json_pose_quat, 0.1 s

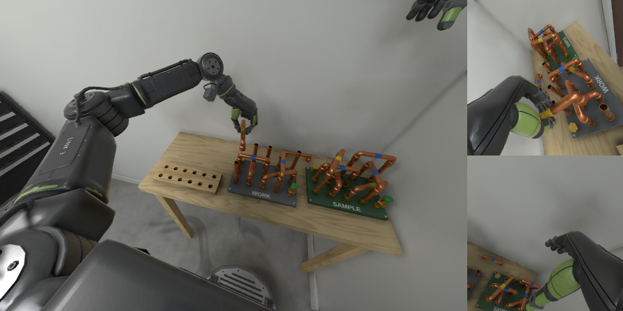R 551 -181 522, 0 0 -100, 100 -4 0, 96, tips 15 -12 123, 21 106 124, 4 106 125, -13 107 122, -28 104 102. L 532 135 209, 1 0 -100, -23 97 0, 11, tips 16 -33 125, 24 -59 125, 6 -58 126, -10 -42 56, -22 -42 51. Base. Camera 100 26 557, 64 22 -74, 32 -95 0
{"right": {"position": [0.551, -0.181, 0.522], "rotation": [0.001, -0.720, -0.694, 0.003], "gripper": 0.096, "thumb": [0.015, -0.012, 0.123], "index": [0.021, 0.106, 0.124], "middle": [0.004, 0.106, 0.125], "ring": [-0.013, 0.107, 0.122], "little": [-0.028, 0.104, 0.102]}, "left": {"position": [0.532, 0.135, 0.209], "rotation": [0.004, -0.115, 0.993, 0.000], "gripper": 0.011, "thumb": [0.016, -0.033, 0.125], "index": [0.024, -0.059, 0.125], "middle": [0.006, -0.058, 0.126], "ring": [-0.010, -0.042, 0.056], "little": [-0.022, -0.042, 0.051]}, "base": [0.000, 0.000, 0.000]}

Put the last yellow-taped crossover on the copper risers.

{"left": {"position": [0.523, 0.128, 0.215], "rotation": [0.004, -0.032, 0.999, 0.002], "gripper": 0.000, "thumb": [0.016, -0.051, 0.119], "index": [0.022, -0.052, 0.123], "middle": [0.006, -0.048, 0.121], "little": [-0.021, -0.041, 0.051]}}
